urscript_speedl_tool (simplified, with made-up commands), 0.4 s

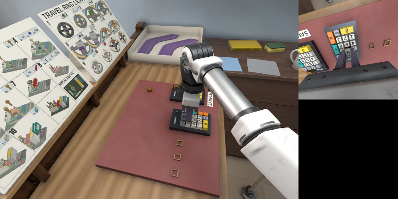R 113 448 410, 0 100 -1, -26 0 -96, 15. Camera 1387, -4 67 74, 100 6 0

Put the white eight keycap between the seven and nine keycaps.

speedl(in_tool([0.003, 0.002, 0.015, 0.00, 0.00, 0.00]), a=5)
rq_move(255)
